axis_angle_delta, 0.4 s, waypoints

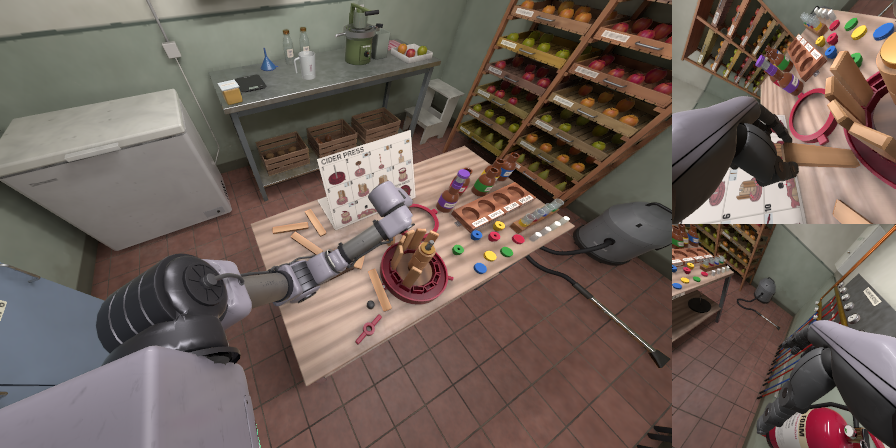R 423 -451 501, 0 0 -100, 100 0 0, 96, tips 15 -12 123, 26 105 124, 5 106 125, -16 106 122, -40 102 103. L 575 427 171, 0 26 -97, -98 -20 -5, 15, tips 14 -24 124, 22 -64 126, 5 -44 69, -11 -41 61, -27 -39 55. Base. Head 65 54. Camera 190 66 789, 24 53 -81, 91 -42 0

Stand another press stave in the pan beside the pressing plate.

right position: 0.0 0.0 0.0
left position: 2.4 -0.6 1.8; rotation: 0.19 -0.08 -0.98 14.2; gripper: 0.0; thumb: 0.1 -0.7 -0.1; index: 0.0 0.6 -0.2; middle: 0.0 0.0 -0.1; ring: 0.0 0.0 -0.1; little: 0.0 0.0 -0.1
base: 0.0 0.0 0.0
